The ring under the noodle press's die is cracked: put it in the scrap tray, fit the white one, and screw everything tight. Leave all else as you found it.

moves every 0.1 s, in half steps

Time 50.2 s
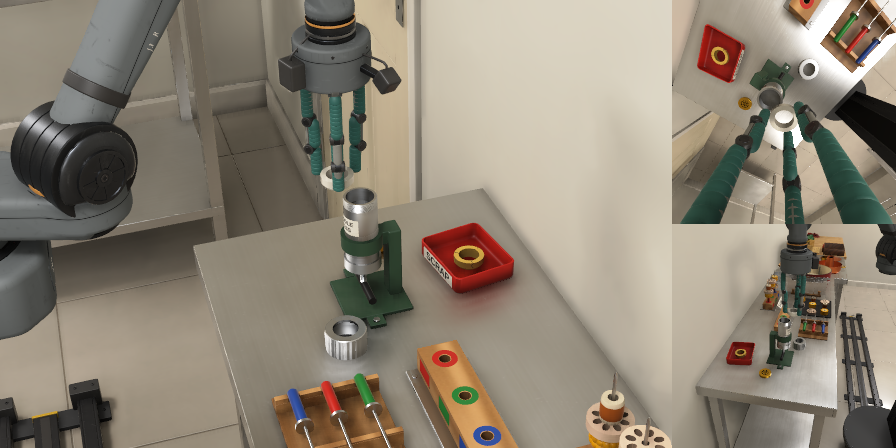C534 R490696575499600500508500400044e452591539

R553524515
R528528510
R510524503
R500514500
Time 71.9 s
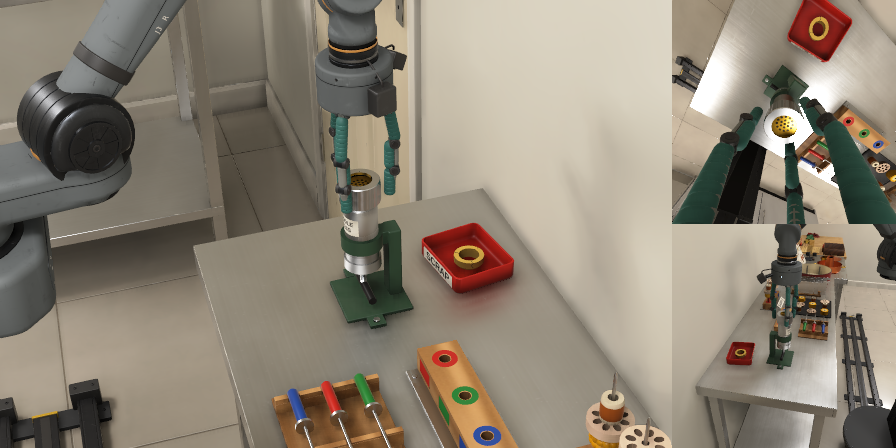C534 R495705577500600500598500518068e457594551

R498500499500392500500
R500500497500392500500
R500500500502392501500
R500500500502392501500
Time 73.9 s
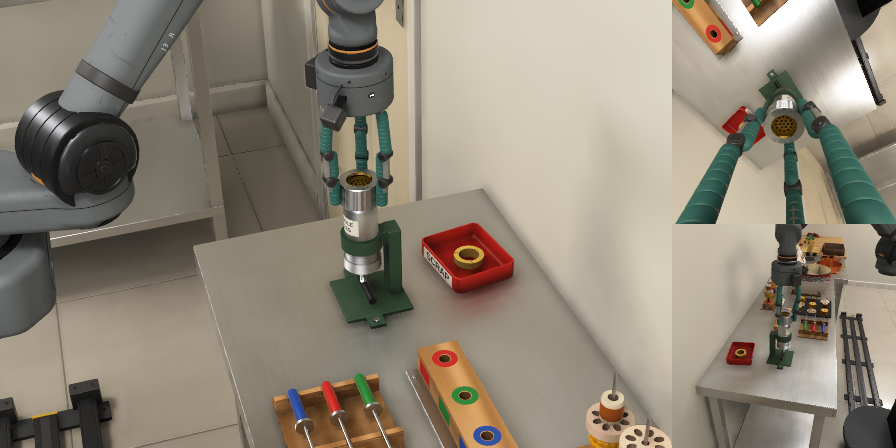C534 R495705577500600500405500469057e458596546

R499500502500606500500
R499500502500608500500
R499500502500610500500
R499500502500610500500
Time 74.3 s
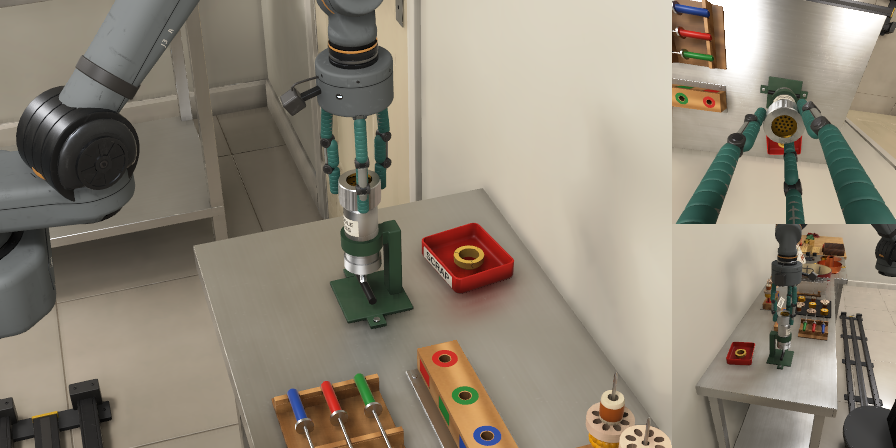C534 R495705577500600500408500540057e458595547

R499500502500610500500
R499500502500608500500
R499500502500608500500
R499500502500610500500
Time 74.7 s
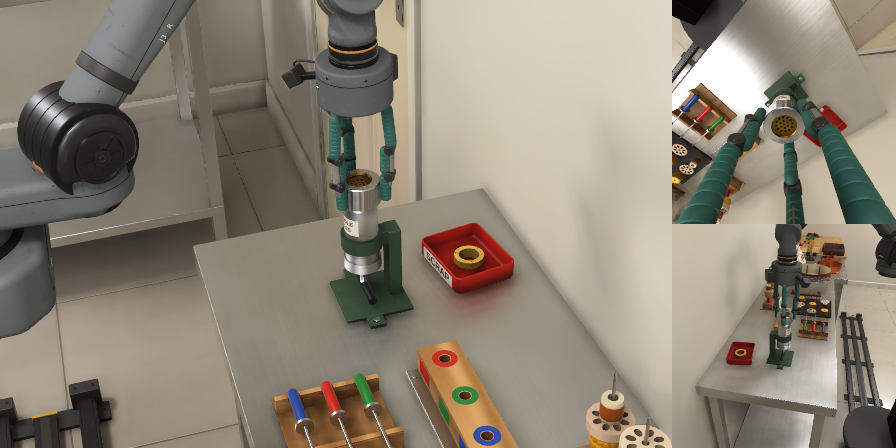C534 R495705577500600500478500598057e458595548

R499500502500610500500
R500500500500610500500
R500500500500608500500e500500500
R500500500500608500500
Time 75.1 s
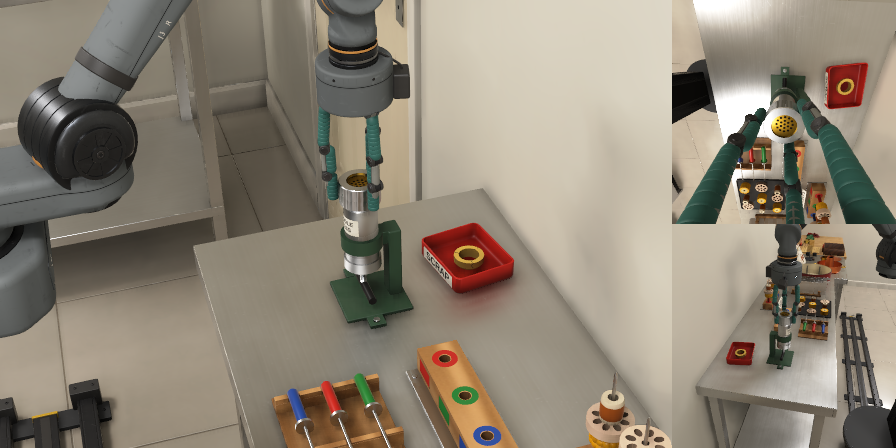C534 R495705577500600500558500582057e458594549

R500500500500610500500
R500500500500610500500
R500500500500608500500
R500500500500610500500
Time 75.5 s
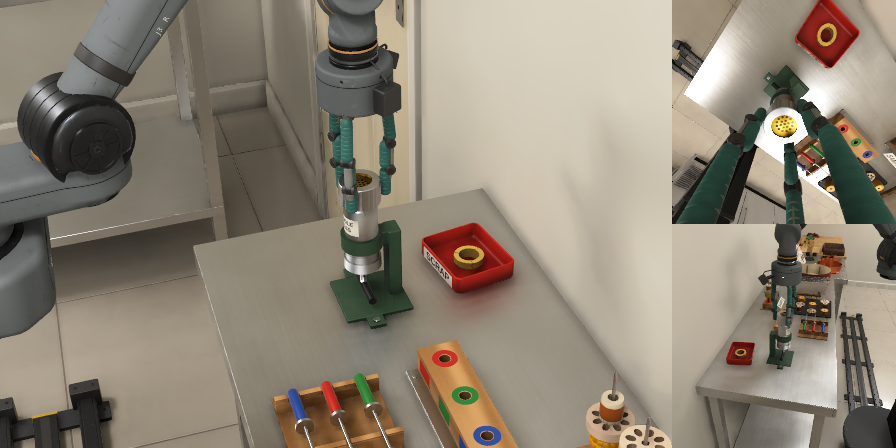C534 R495705577500600500599500511057e457594551

R500500500500610500500
R500500500500610500500
R500500500500608500500
R500500500500602500500
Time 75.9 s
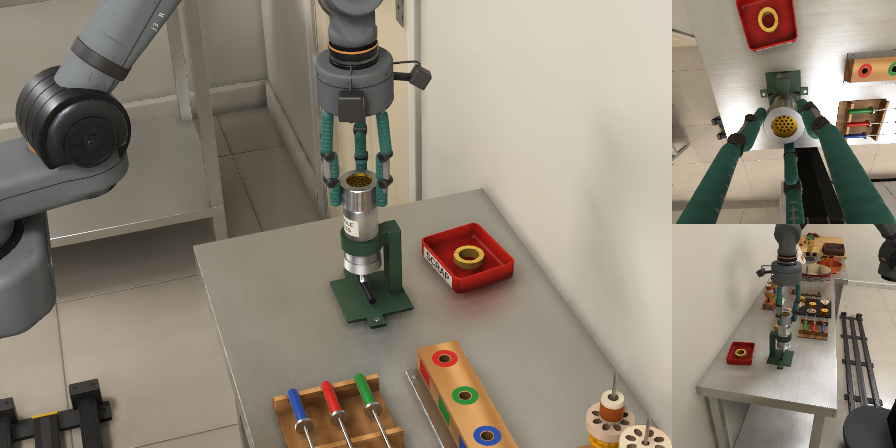C534 R495705577500600500576500435057e456593553

R498500499500564500500
R498500499500522500500
hold
hold
R498500499500498500511
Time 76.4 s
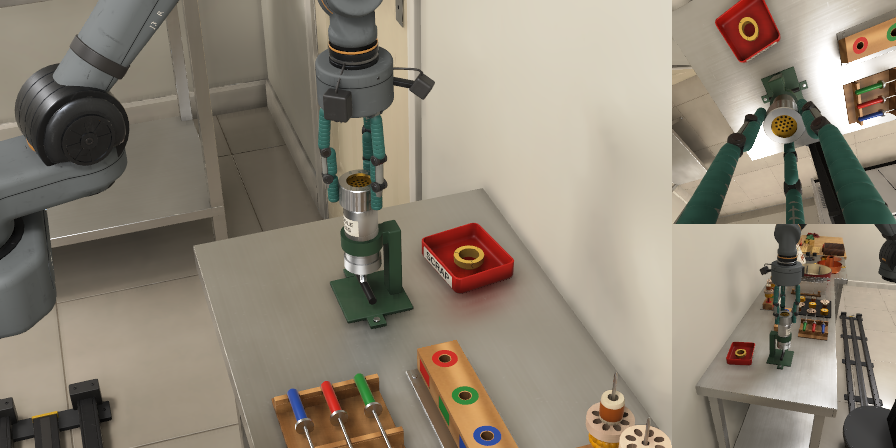C534 R495705577500600500562500421057e456593553

R498500499500490500500
R500500500500452500500
R502500501500412500500
R500500500500394500500
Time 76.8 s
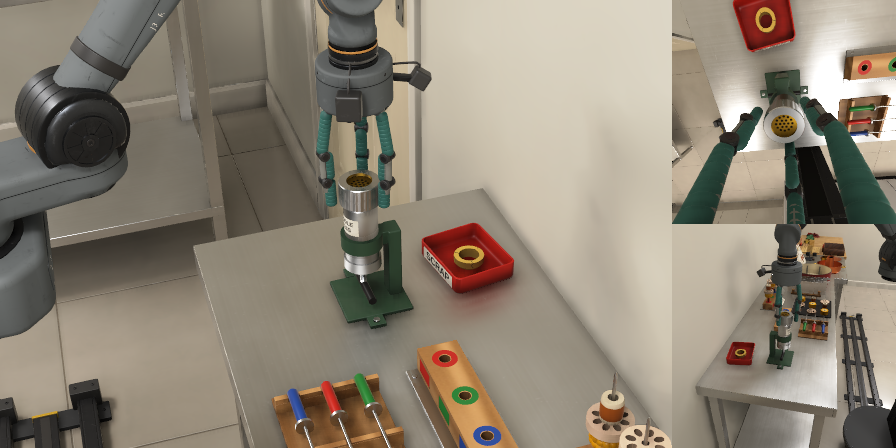C534 R495705577500600500585500448068e456593553

R500500500500392500500
R500500500500392500500
R500500500500392500500
R500500500500392500500
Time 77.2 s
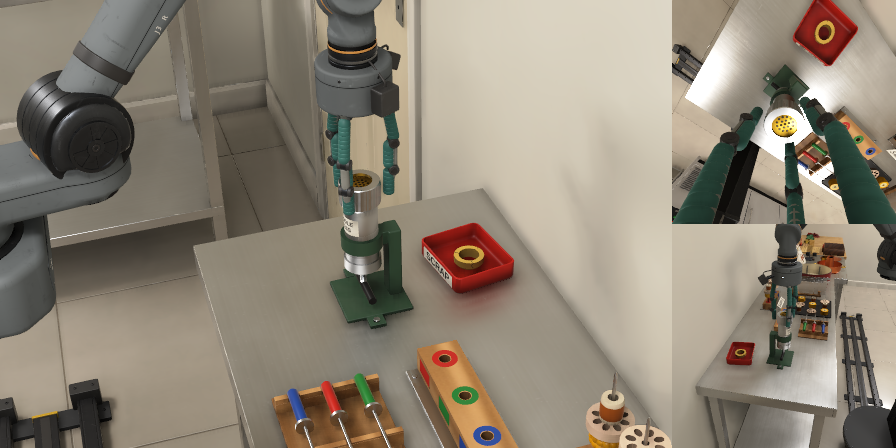C534 R495705577500600500596500528068e457594551

R500500500502390501500
R500500500502390501500
R500500500500392500500
R500500500500392500500
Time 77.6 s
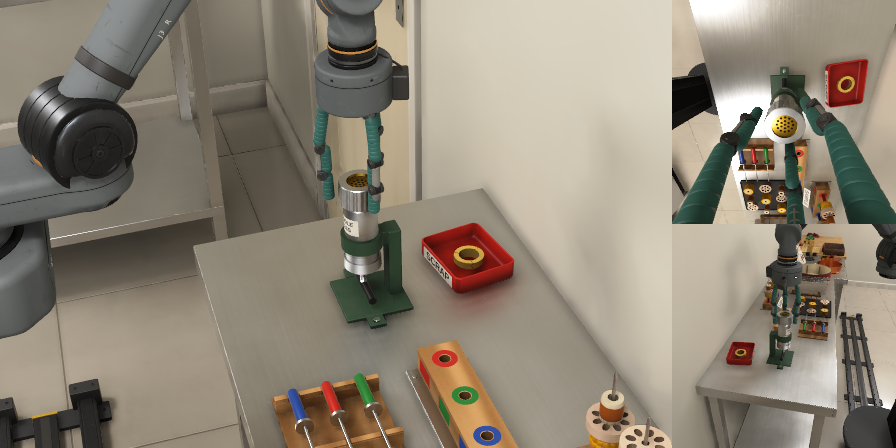C534 R495705577500600500553500585068e457594550

R500500500500392500500
R503500500500392500500
R501498498500392500500
R500500500500392503500
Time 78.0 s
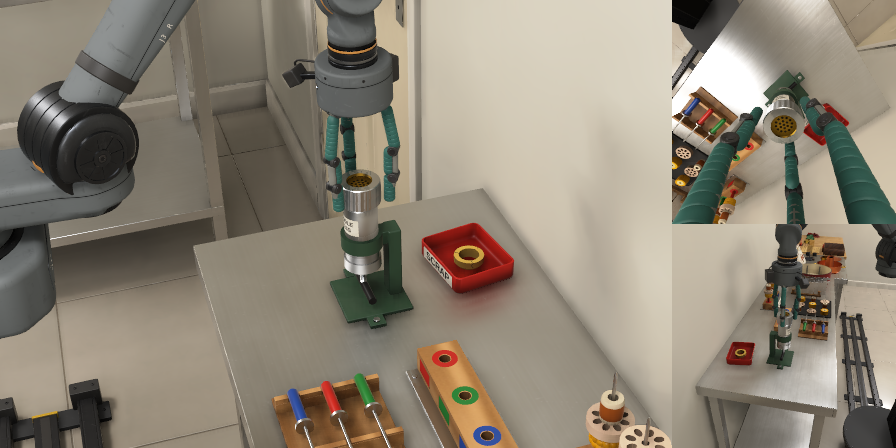C534 R495705577501600500473500596068e458595548

R499500502500392503500
R500500500500392500500
R500500500500392500500
R500500500500390500500
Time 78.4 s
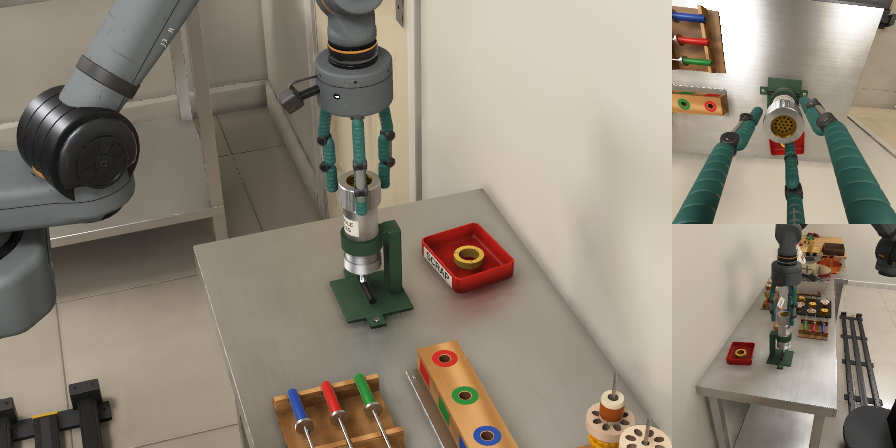C534 R495705577500600500406500535068e458595547

R500500500500390500500
R501500498500392500500
R500500500500400500480
R500500500500436500500
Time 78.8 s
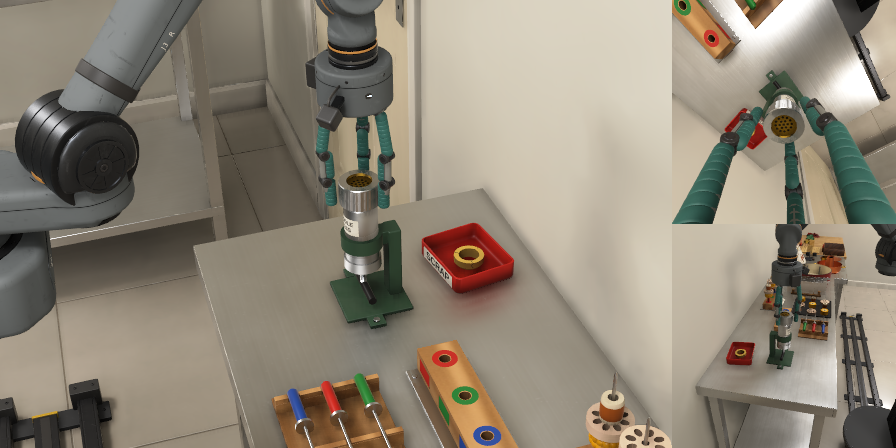C534 R495705577500600500410500456068e458596546

R500500500500482500500
R500500500500542500500
R500500500500588500500
R500500500500606500500
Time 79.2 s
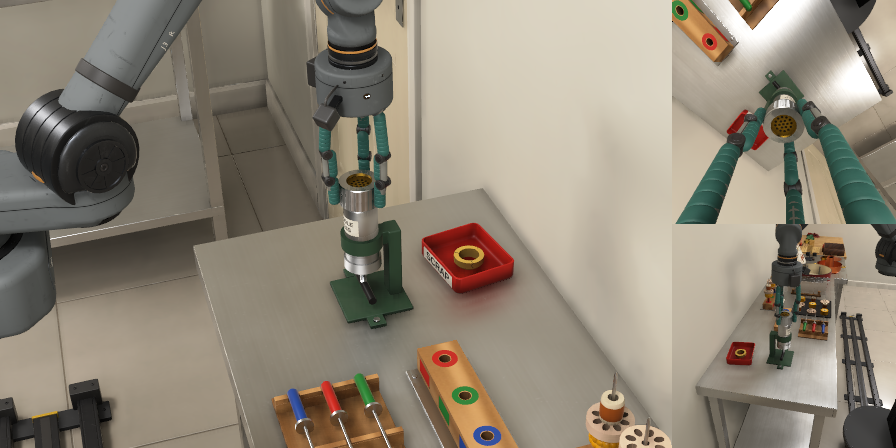C534 R495705577500600500405500469057e458596546

R500500500500610500500
R500500500500610500500e501502498
R498500499500610500500
R498500499500608500500
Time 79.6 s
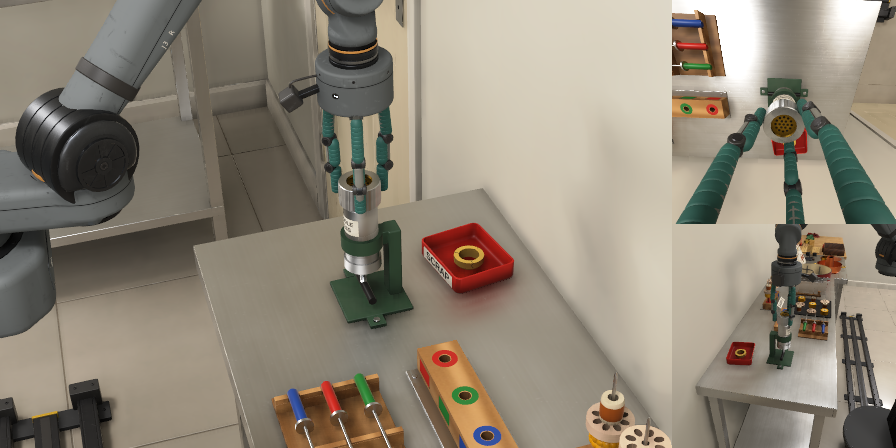C534 R495705577500600500419500558057e458596547

R498500499500610500500
R497500500500608500500
R497500500500608500500
R497500500500608500500
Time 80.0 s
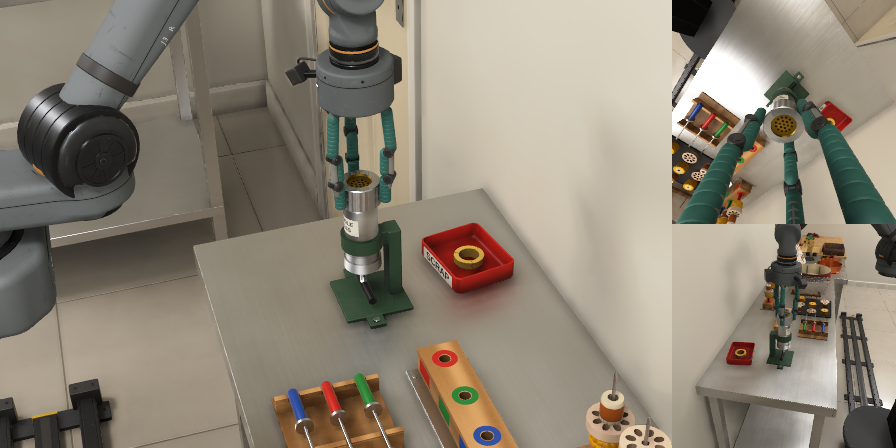C534 R495705577500600500489500599057e458595548

R497500500500610500500
R497500500500610500500
R499500502500608500500
R499500502500608500500
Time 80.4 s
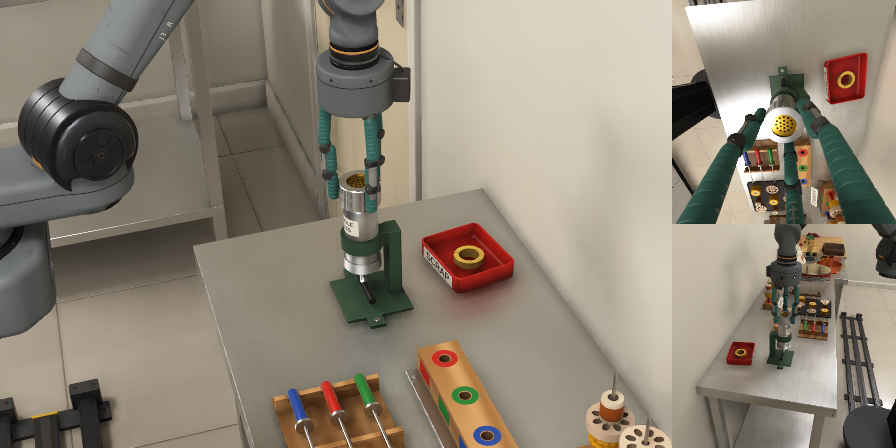C534 R495705577500600500558500581057e458594549

R499500502500610500500
R499500502500610500500
R499500502500608500500
R499500502498608499500
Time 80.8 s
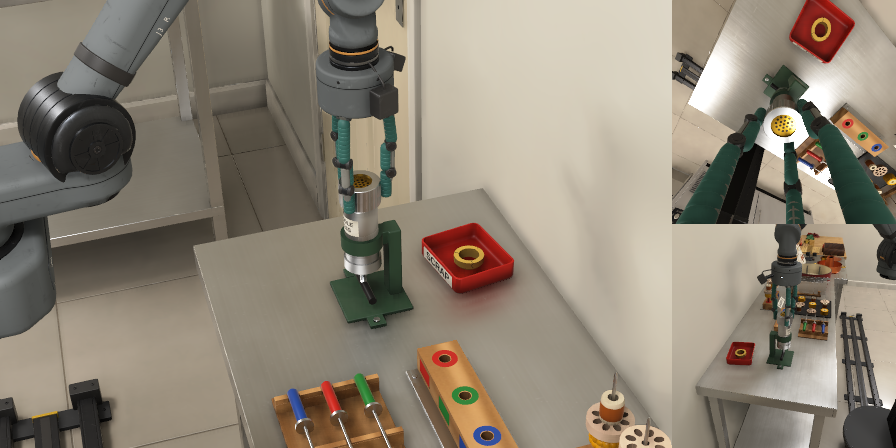C534 R495705576500600500600500501057e457594551

R499500502498610499500
R499500502500610500500
R499500502500602500500
R499500502500564500500
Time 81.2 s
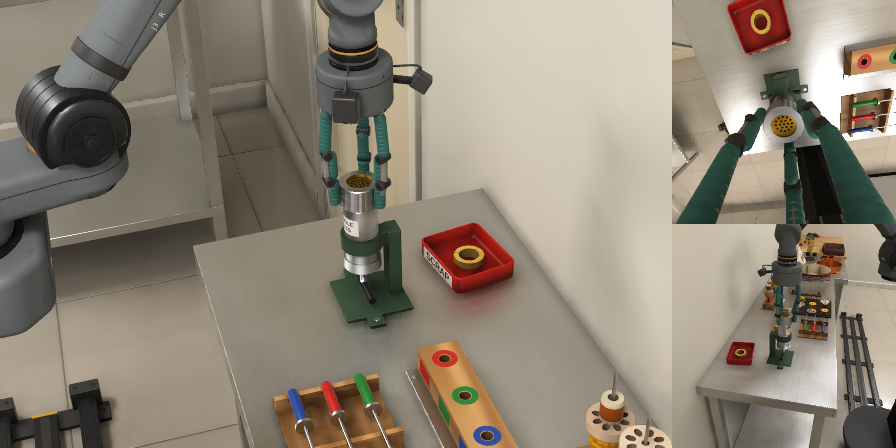C534 R495705577500600500569500428057e456593553

hold
hold
R499500502500500500500
hold
R499500502500500500511
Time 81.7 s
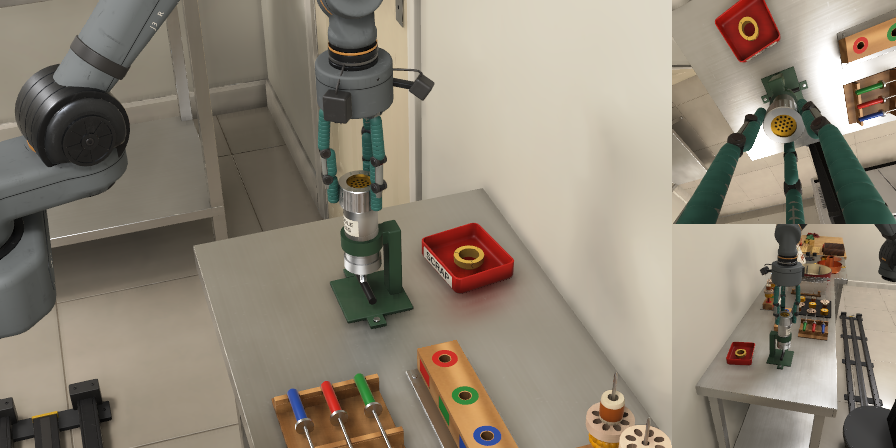C534 R495705577500600500562500422057e456593553

hold
R500500500500490500500
R501500498500452500500
R501500498500414500500
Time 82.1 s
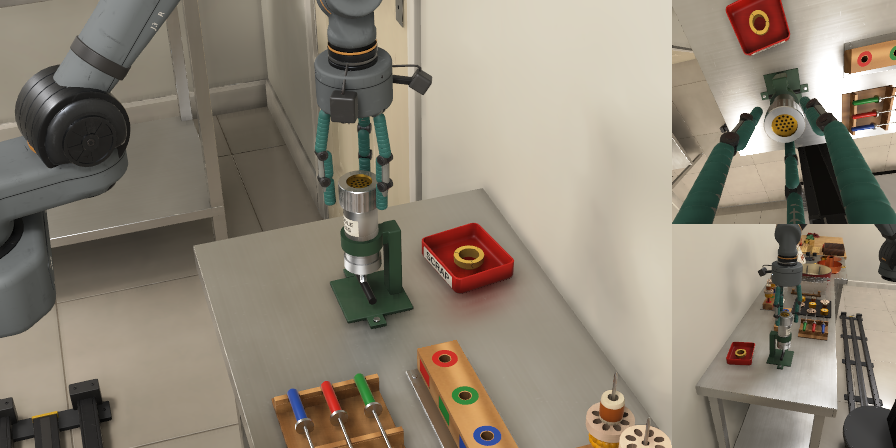C534 R495705577500600500580500439068e456593553

R501500498500396500500
R500500500500392500500
R500500500500392500500
R500500500500392500500
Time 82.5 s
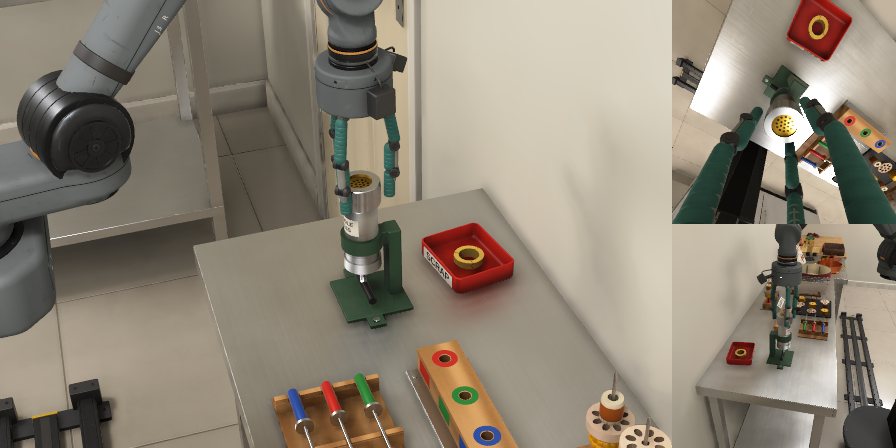C534 R495705577500600500599500517068e457594552

R500500500500392500500
R500500500500394500500
R500500500500392500500
R500500500502392501500
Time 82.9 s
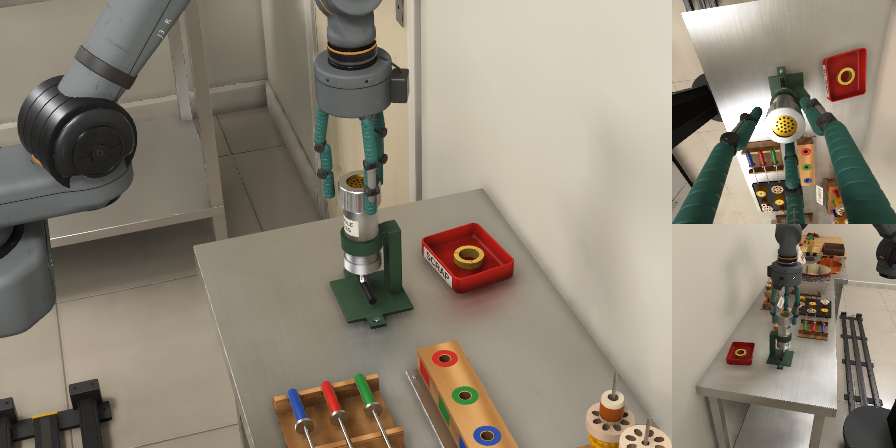C534 R495705577500600500563500578068e457594550

R500500500502394501500
R500500500500392500500
R502500501500392500500
R502500501500394500500
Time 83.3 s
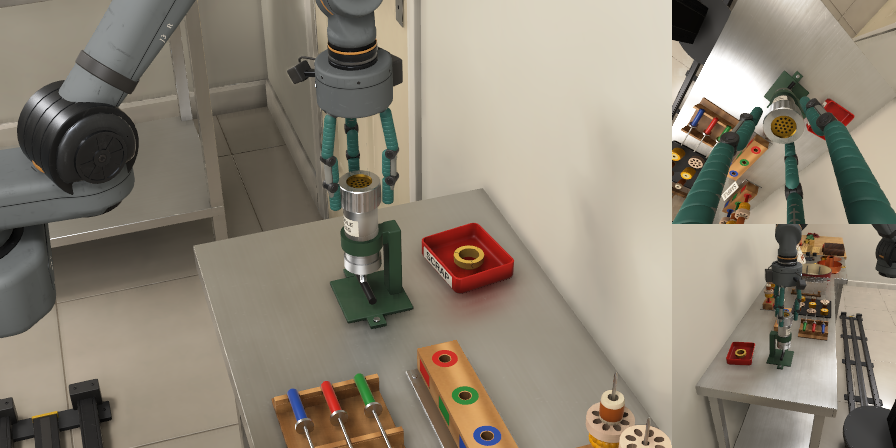C534 R495705577500600500475500597068e458595549

R501500498500394500500
R498500499500392500500
R498500499499394502500
R500500500499392502500
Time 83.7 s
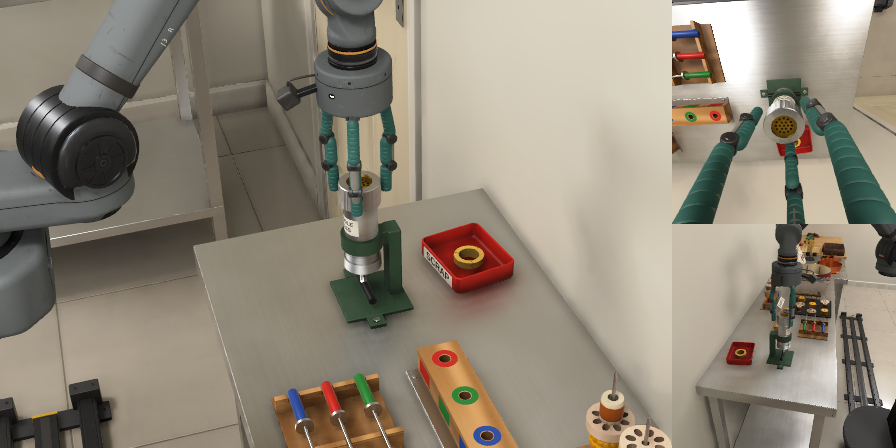C534 R495705577500600500412500548068e458595547

R502500501500392500500
R500500500502394501500
R500500500502394501500
R500500500500394500500
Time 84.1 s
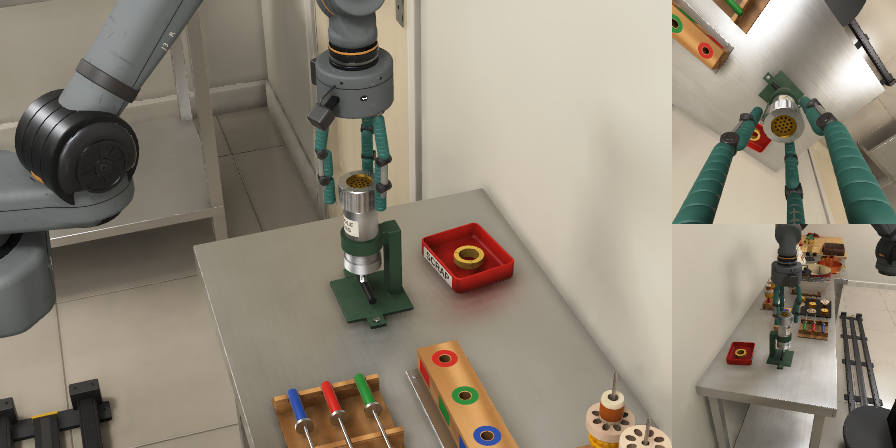C534 R495705577500600500402500478068e459596546

R500500500500392500500
R500500500500400500480
R500500500500438500500
R500500500500484500500
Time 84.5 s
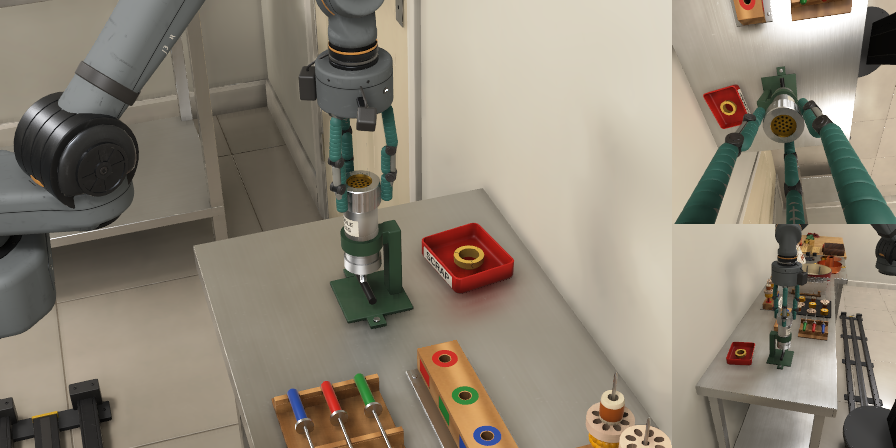C534 R495705577500600500438500422060e459597545

R500500500500538500500
R499500502500582500500
R499500502500600500500
R499500502500602500500
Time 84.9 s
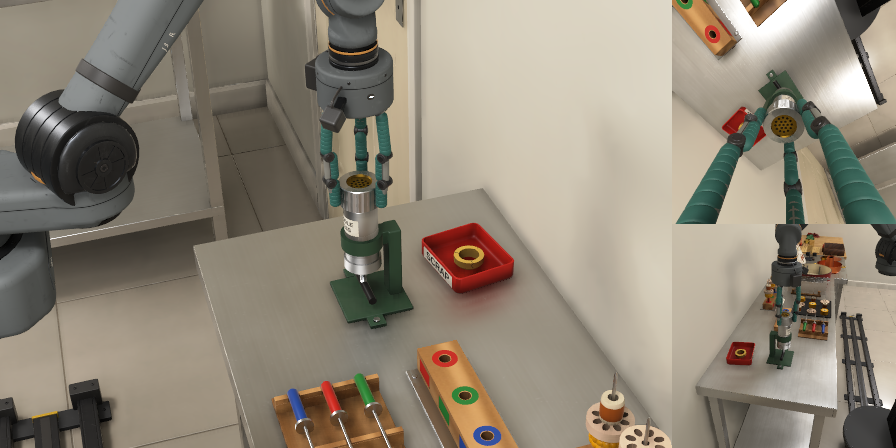C534 R495705577500600500405500469057e459596546

R500500500500602500500e500502500
R500500500500602500500
R500500500500602500500
R500500500500602500500
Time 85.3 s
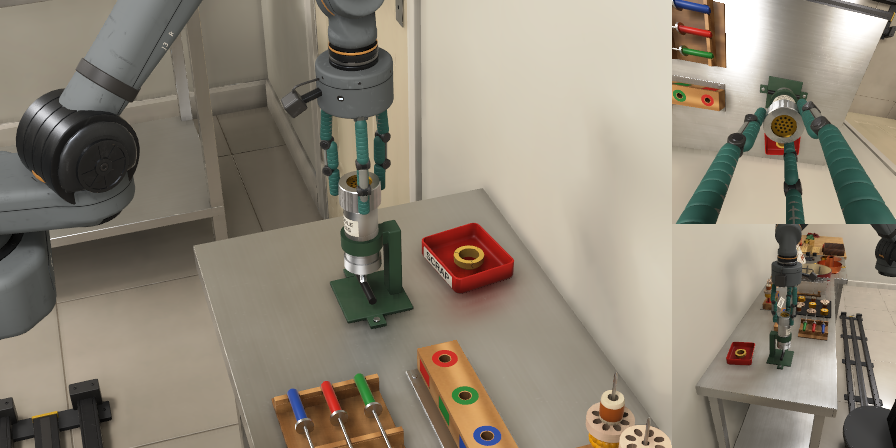C534 R495706577500600500411500545057e458596546

R500500500500602500500
R500500500500602500500
R500500500500602500500
R500500500500602500500
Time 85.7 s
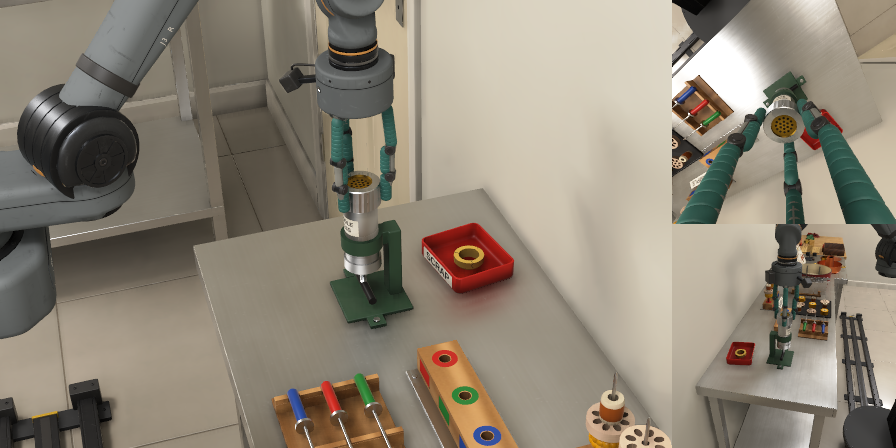C534 R495706577500600500469500595057e458595548

R500500500500602500500
R500500500500602500500
R500500500500600500500
R500500500500602500500
